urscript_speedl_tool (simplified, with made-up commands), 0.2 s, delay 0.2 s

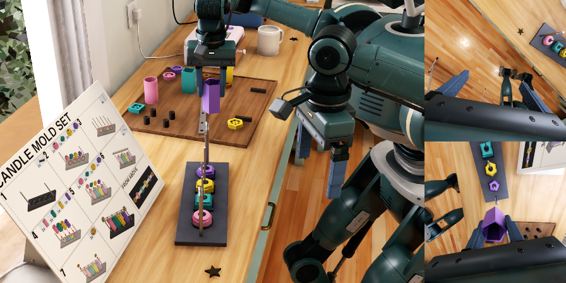R -1 571 1187, 0 100 1, -100 0 2, 42. L 175 502 747, 0 100 0, -25 0 97, 110. Base. Camera 786, 0 51 86, 100 0 0

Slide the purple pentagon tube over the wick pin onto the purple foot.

right: speedl(in_tool([0.077, 0.014, 0.132, -0.02, -0.02, -0.01]), a=5)
right: rq_move(184)
left: speedl(in_tool([0.000, 0.000, 0.000, 0.00, 0.00, 0.00]), a=5)
left: rq_move(0)
set_base([0.000, 0.000, 0.00])
